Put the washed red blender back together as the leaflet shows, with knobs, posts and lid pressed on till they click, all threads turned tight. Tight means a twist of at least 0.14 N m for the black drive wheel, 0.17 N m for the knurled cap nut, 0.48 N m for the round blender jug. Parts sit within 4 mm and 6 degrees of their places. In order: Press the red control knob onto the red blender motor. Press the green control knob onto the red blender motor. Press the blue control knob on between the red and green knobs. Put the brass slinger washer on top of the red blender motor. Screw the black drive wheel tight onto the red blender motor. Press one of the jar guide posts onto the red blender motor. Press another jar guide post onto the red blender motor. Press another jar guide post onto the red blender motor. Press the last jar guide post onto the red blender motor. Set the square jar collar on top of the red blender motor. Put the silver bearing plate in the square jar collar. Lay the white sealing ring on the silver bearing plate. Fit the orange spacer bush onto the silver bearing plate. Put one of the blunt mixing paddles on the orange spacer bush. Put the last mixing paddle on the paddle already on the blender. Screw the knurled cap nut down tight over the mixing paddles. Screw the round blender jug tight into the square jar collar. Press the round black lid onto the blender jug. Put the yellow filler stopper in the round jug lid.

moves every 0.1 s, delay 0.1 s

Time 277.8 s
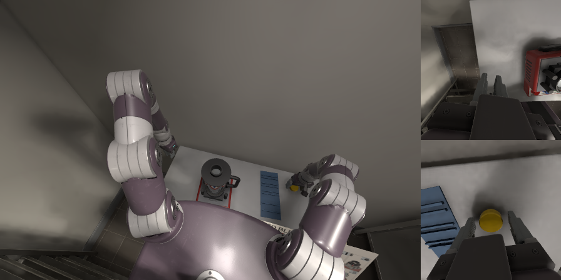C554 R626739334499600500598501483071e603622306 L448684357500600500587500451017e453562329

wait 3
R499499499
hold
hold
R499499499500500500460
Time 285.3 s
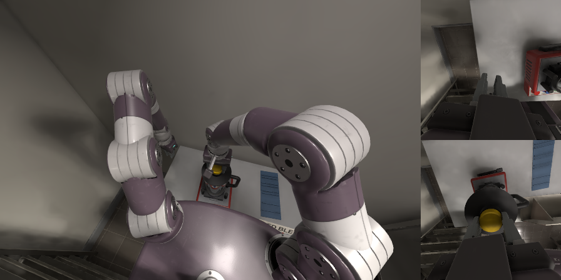C554 R507651321500600501598500482046e534546279 L449684357500600500587500451017e454562330

hold
hold
R502495498
R503484498
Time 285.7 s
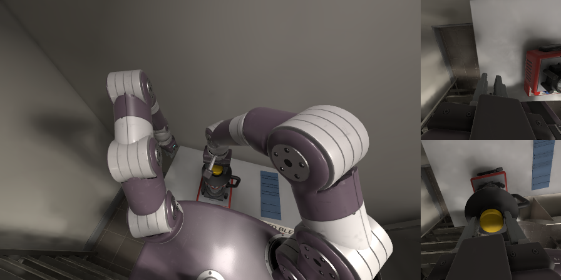C554 R507651321500600500598500482057e535546278 L449684357500600499587500451017e454562330

R507472498
R519463497
R534464495
R550478493
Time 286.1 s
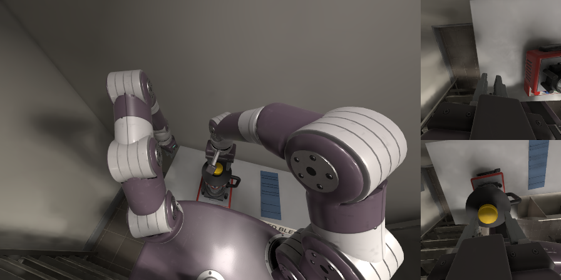C554 R513638320499600500598501482057e543540270 L449684357500600499587500451017e454562330

R560493492
R560504492499500499500
R551510493
R536509495
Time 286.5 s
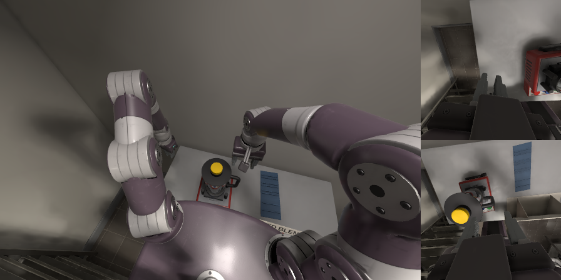C554 R536636318499600499598501482057e551538265 L448684357500600500587500451017e453563330

R522505496
R511502497
R504501497
hold
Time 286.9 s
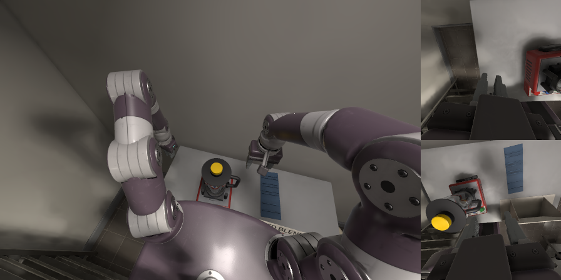C554 R544638317499600499598501482057e552538264 L449684357500600499587500451017e453563330

hold
hold
hold
hold
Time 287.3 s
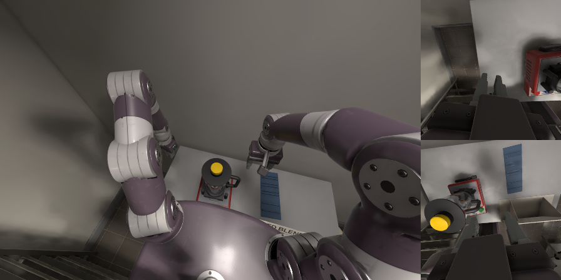C554 R544639317500600499598500482057e552538264 L449684357500600500587500451017e453563330

R501500498
hold
hold
R501499499
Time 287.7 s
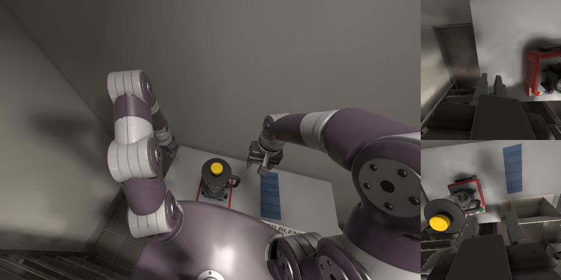C554 R544639317500600499598500482057e552538264 L449684357500600500587500451017e453563330

hold
hold
hold
hold
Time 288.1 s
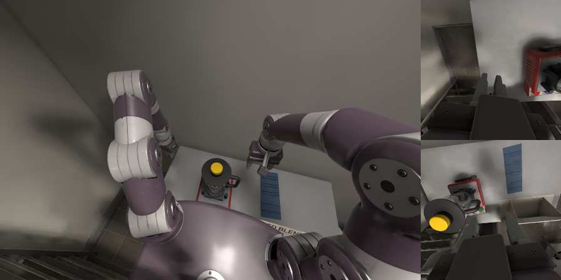C554 R544639317500600499598500482057e552538264 L449684357500600500587500451017e453563330

done
